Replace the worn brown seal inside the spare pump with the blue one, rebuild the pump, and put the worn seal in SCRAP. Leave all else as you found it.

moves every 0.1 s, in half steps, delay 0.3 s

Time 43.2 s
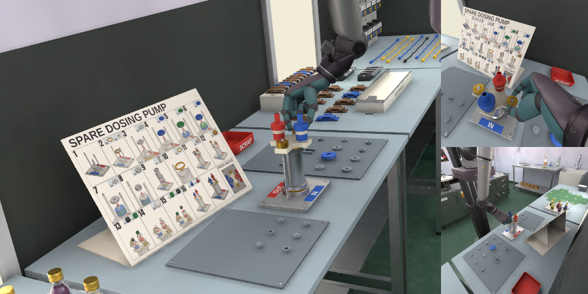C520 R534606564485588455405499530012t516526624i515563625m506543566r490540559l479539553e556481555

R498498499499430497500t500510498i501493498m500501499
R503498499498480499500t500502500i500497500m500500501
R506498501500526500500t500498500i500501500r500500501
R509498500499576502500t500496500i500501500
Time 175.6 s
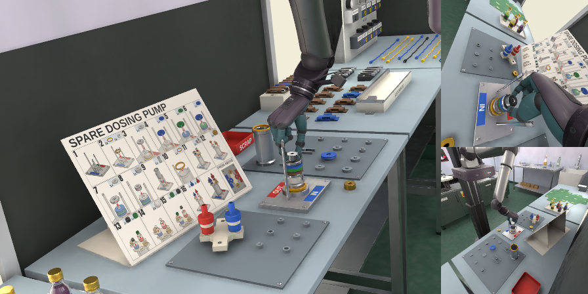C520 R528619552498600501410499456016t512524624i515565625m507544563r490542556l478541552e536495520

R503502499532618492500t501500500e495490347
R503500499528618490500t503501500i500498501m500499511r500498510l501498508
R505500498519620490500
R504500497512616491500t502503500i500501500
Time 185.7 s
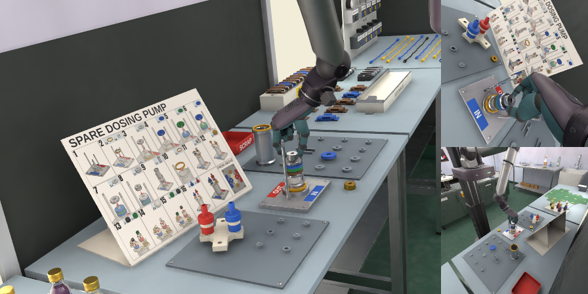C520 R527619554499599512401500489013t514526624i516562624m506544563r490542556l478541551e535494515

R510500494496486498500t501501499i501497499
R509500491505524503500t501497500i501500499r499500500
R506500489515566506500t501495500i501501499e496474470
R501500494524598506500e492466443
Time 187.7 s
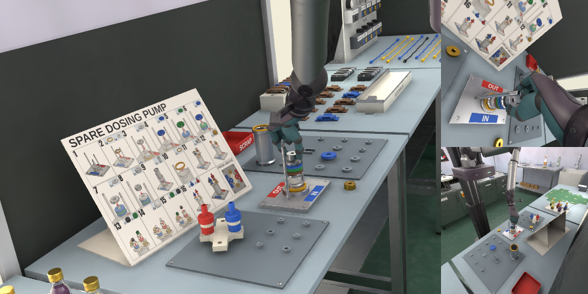C520 R528619553522595521430500571013t516526624i515565625m507543574r490540565l479539559e537495479

R505496498463384505500m500500497l500500498e510516636
R506496501462380498500m500500497r500500497l500500498e513534605
R508496502465382493500
R509496500473404492500i502491498m500500497r500501497l500501498
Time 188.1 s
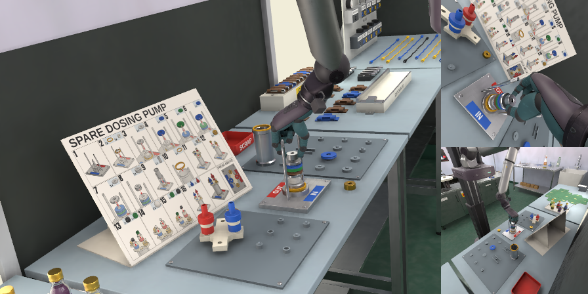C520 R528619553502598518400501509013t516525624i516563624m507543569r490540561l479540555e535491511

R511498501483436493500
R509498500491466495500t501515496m500500497l500501498
Rt502514497i501489496m500501498r500501499
hold
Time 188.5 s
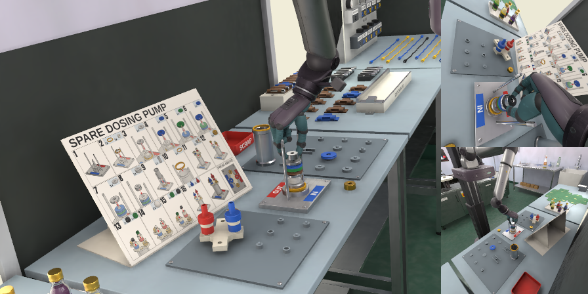C520 R528619553499600502410500455013t515526624i516563625m507544566r490540558l479540553e536496520

hold
Rt503512497m500501499r499501499
hold
R505498498500508500500t502506499i501494499
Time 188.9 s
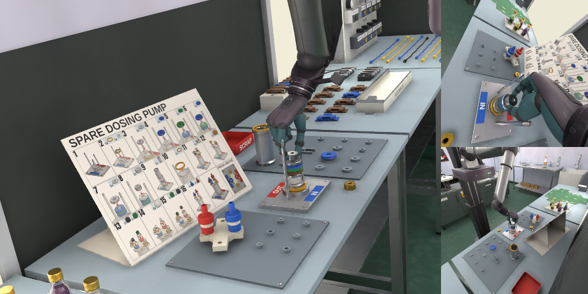C520 R528619553501600498418500443012t513528624i515565625m507544563r490542557l478541551e537497522

R506498497504520502500t499500500i500499500m500499501r501499501
R503498495511548506500t500498500i500502500
R502500492519580508500t500497500i500503500e493464462
R500500491526604507500t501498500e490464435
R502500492530614503500e487472402
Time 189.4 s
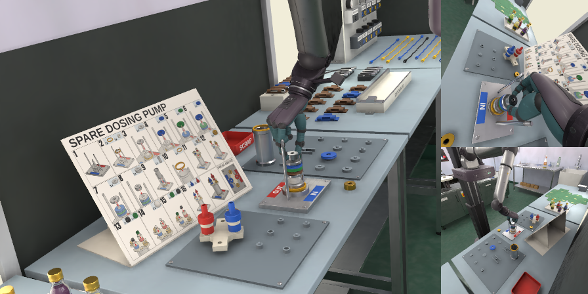C520 R528619553500600499415500448014t512527624i515566625m507545563r490542557l478541551e537496522

R503500495533616498500
R502500496531618494500
R501498498528618490500t503502500i500496500m499499511r499499509l501498509
R503498499521620491500t503506499i501496499m499499510l501498508
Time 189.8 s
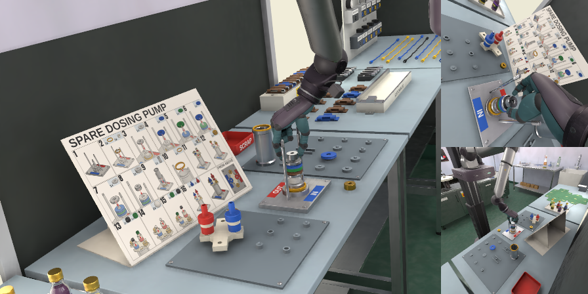C520 R527619552499599511400500491019t512523624i515568625m507544563r491541557l478541551e535492514

R502500496514616492500t503511498i501492498m500500505r499500504l500499504
R500500491506588497500t502516497i502489497m500500498r500500497l500500498
R495500488500554500500t502514497m500500497r500500497
R496498491499520502500i501490497m500500497r500500497l501501498
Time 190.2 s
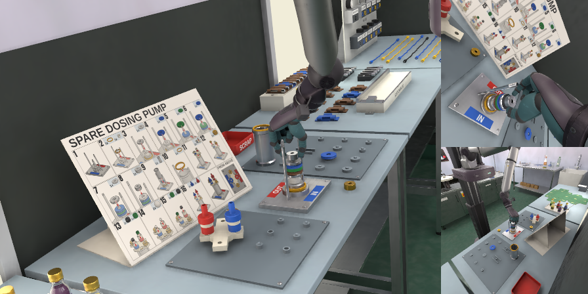C520 R528619554517596523420500560015t514524624i516565625m506543572r490540565l479539558e536493483

R498498495499494502500t505511497i502487496m500500497r500500497l501501498
R502498496499456502500m500500497l501501498e481458576
R504498497495420504500m500500497r500501497l500500498e473446633
R502498496489396508500
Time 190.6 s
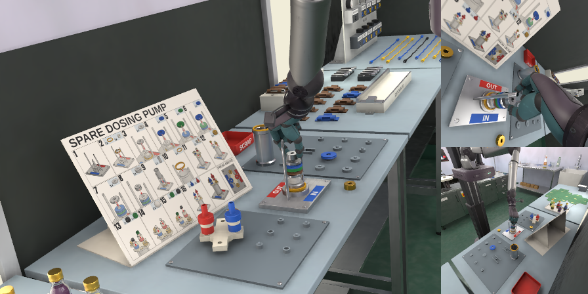C520 R529619553525595518441500581010t512529624i515564625m506543569r490540561l479540555e538497473

R500498496478388511500t501511497m500501498r500501498l500500498
R501498494471388511500e501484683
R503496495466390509500i501490497m500501498r500501498l500501498e509498655
R505496496464388503500e513514623
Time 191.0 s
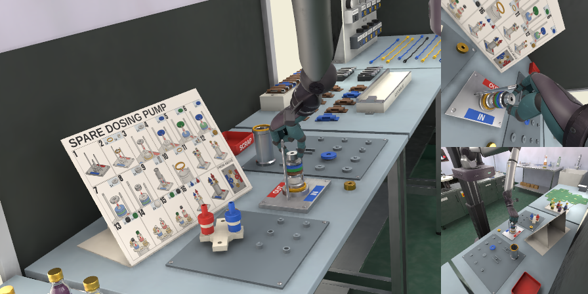C520 R529619554515596525413500550010t515528624i516563624m506543565r490541558l479540553e535491496

R505496496465384497500t503514497m500501499r500501499l500501499
R506498497468384492500e513534576
R509498496475408491500
R512498495484442491500t503510498i501494498
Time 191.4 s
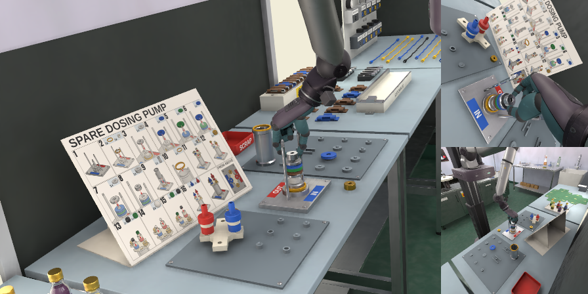C520 R528619554499599512400500490012t513527624i516562624m506544563r490542556l478541551e536492518

R511498492495484497500t501502499i500497499
R509498491504520502500t500497500i500499500
R506500489513560505500t501495500i500501500e496480475
R503500490521592507500e491474450
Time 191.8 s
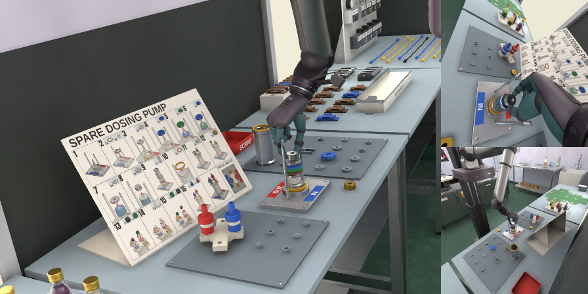C520 R528619553500600500415500448011t512528624i515564625m506545563r490542556l478542551e537495524

R501502494529608505500e485470419
R503502495532614499500e484484379
R504502497532618495500e486502333
R503500499530622491500t503501501i500501501m500499503r500499502l500499502e497516300
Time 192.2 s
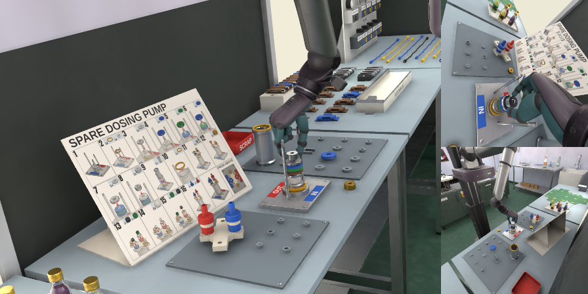C520 R528619552497600506403499476018t512522624i515565625m506545563r490542556l478542551e536491518

R503498499526624489500t503503500i500500501m500499511r500498510l501497509
R503498499519626490500t503508499i501495499m500499509r500498508l501498507
R501500494510604494500t502513497i502489497m500500502r500500502l501500502
R500500488503568499500t502515497i502488496m500500497r500500497l501501497
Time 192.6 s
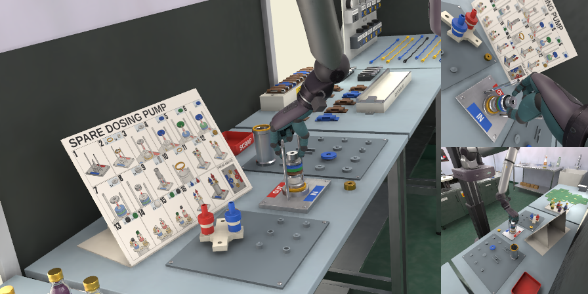C520 R527619553507598521405501531018t513522624i515566625m506545564r490542556l478541551e534491499

R499500490500532500500t502514497i501489497
R499500493499504502500t504513497m500500497r500500497l500500498
R503498495499470502500i502488496m500500497l500500498
R506498497496432503500m500500497r500501497l500500498e475454609
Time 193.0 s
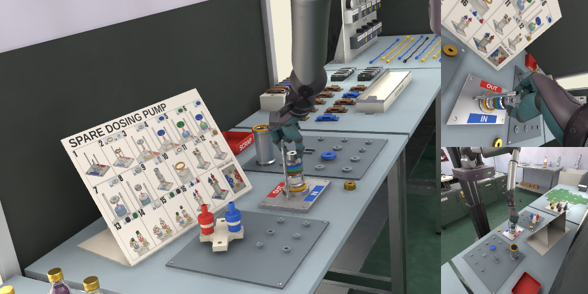C520 R528619554524595519439500579012t512527624i516563625m507544569r491540561l479540555e539498472

R506498497490402506500t505511497i502487496m500500497l500501498
R505498496481388510500
R506498494474384511500t501512497m500501498r499501498l500501499e492482682
R505498496467384510500e501500660
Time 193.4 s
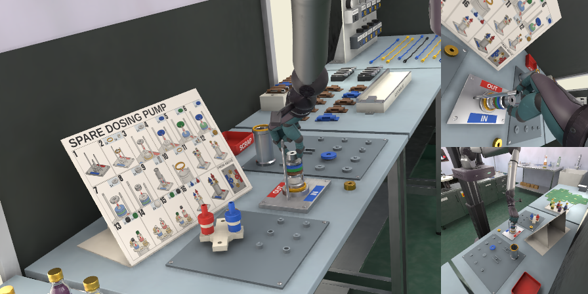C520 R529619554520595523425500566011t514527624i516563625m507544566r491541558l479540553e536493484

R505498496463384505500e507518629
R506498497462380498500
R508498498465382492500t503514497i502490497r500501499l500501499e511542581
R510498499475406491500
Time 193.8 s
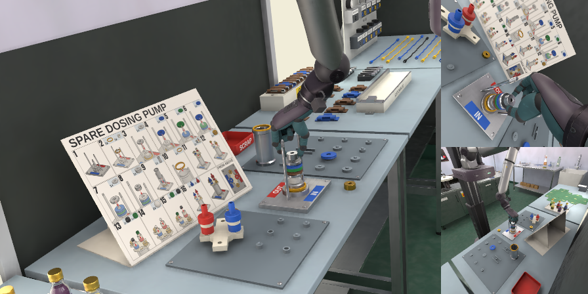C520 R528619554502598518400500508013t514526624i515562624m507545563r490542556l478541552e535492510

R513498498484440491500t503511498i501493498r500501500
R512498495493480496500t501503499i500497499r500500501l500499501
R511500492502516501500t500497500i500499499
R508500490513558505500t500495500i500501499r500499500e496478473
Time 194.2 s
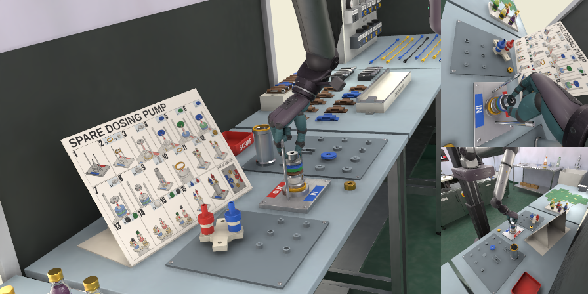C520 R527619553499600501413500451012t513526624i516562625m507545563r490543556l478542551e536497520

R502500492523592508500e492464448
R501500494529610505500t501498500e489464419
R502498496531616501500
R504500497532618495500
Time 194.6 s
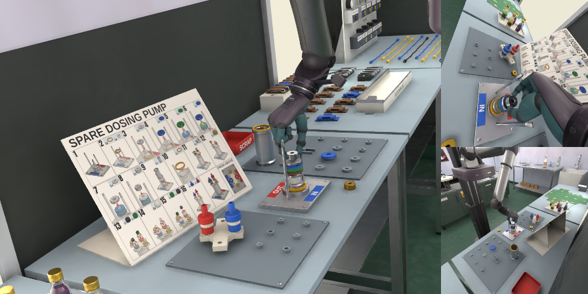C520 R528619552498600503408499461017t512523624i515565624m507545563r490542556l478541552e536495518

R503500499530622491500t503501500i500503501m500499503r500500502l501499502e502500330
R503500499525624488500i500499501m499499511r500499510l501498508
R505500498517626489500
R502500492508604493500t501504500i500499500r500499506
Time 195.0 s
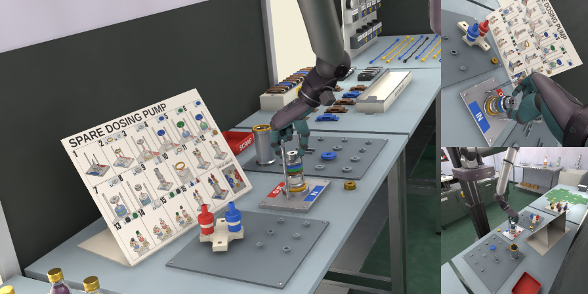C520 R527619553502598518401500515019t512521624i515565624m507545563r490542556l478541552e535491506

R500500487503568499500t501510499i501494498m500501500r500500499l500501500
R500500491500530500500t501514498i502489497m500500497r500500497l501500497
R502500496500502500500t501513497i502488496r500500497l501501497
R506500501499468502500i502487496m500500497r500500497
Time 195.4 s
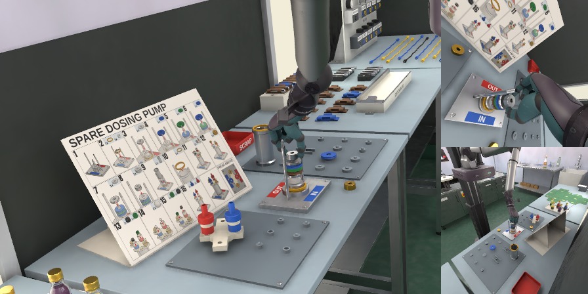C520 R528619554523595520435500576016t515523624i515565625m506543574r490540566l478539559e538497473

R509498500496432503500t502511497m500500497r500500497l501500498e474454614
R509498500492402507500m500500497r500500497l500500498
R507498499484388509500m500500497r500500497l500500498
R507498499474384511500t498512497i501488497m500500497r500501497l500500498
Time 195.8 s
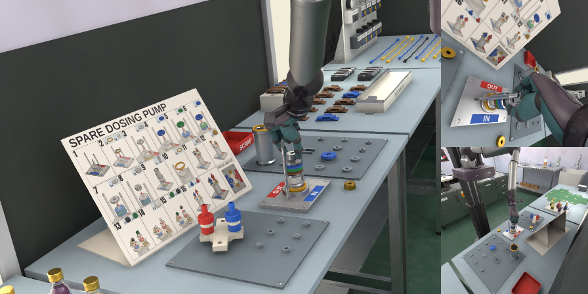C520 R528619553523595520434500575012t516527624i516564625m506544570r490540562l479540556e537495478

R506498501467384510500e504502668
R506498501463384505500i501489497m500500497r500501498l500501498e510518640
R506498501462380498500e513534610
R508498502465380492500
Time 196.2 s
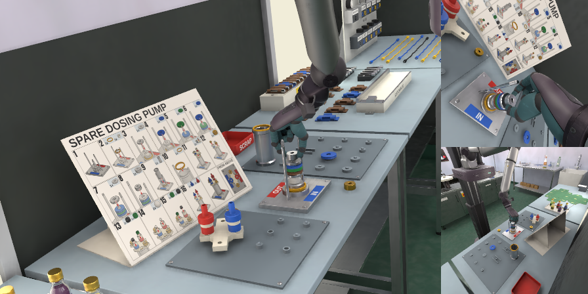C520 R528619553506597521403501525012t518526624i516563625m506544566r490541558l479540553e535490506

R510498503474404490500i501491497m500501499r499501499l500501499
R511498501483436493500
R511498501491466495500
hold
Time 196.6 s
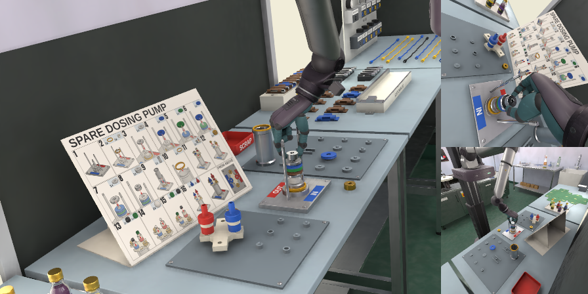C520 R527619553498600504408500461013t516525624i516562624m506544563r490541557l478541552e536495521

Ri502487496r500501500
hold
hold
R504494500
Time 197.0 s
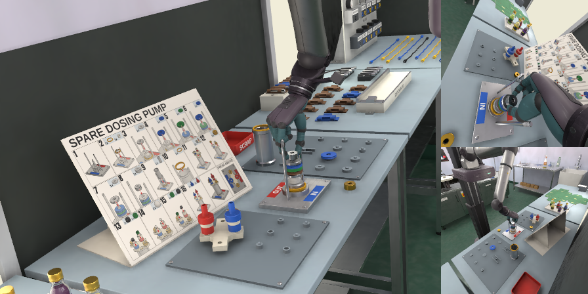C520 R528619553501600498418500443012t514527624i515564625m506545563r490542556l478542551e537497522

R504490500
hold
hold
hold
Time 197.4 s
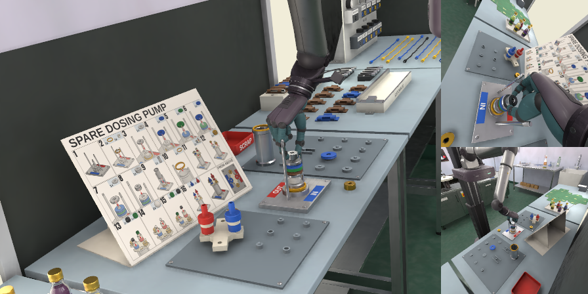C520 R528619553501600498418500442012t514527624i515564625m506545563r490543556l478542551e537497523

R504498500504514502500t502509498i502490497
R504502497507534504500t501503499i501497499e498492487
R503502495515566506500t500499500i500501500
R499502493523594508500t500497500i499503500
R499502493529610505500t501498500e489468421
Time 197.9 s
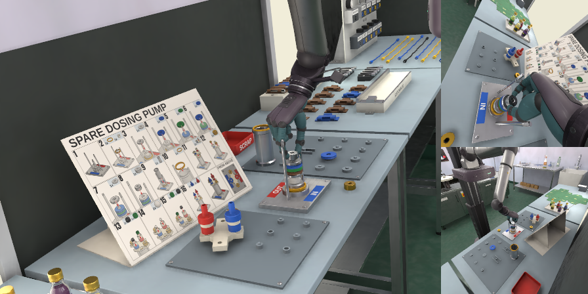C520 R528619553500600499416500445012t514527624i515565625m506545563r490543556l478542551e537496522

R501502494533616502500i500502500
R503500495531618497500
R504500497529618493500e497496334
R503498499524620490500t502503500i500499500m500499511r500497510l501497508
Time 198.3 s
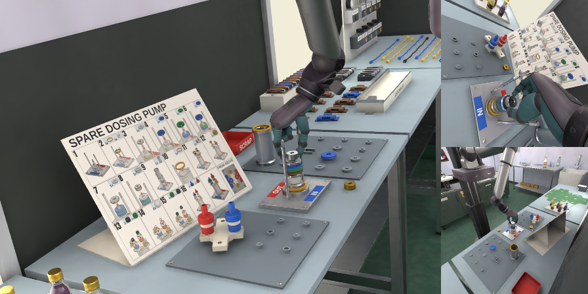C520 R527619552498600509401500483018t512523624i515567625m506545563r490543556l478542551e536492516

R504500497517622489500t503507499i501495499m500499510r500498509l501498507
R501498494510606494500t503512498i502490498m500500504r500499504l501499503
R500500488504572497500t503514497i502488497m500500497r500500497l501500498
R497498489r500500497l501500498
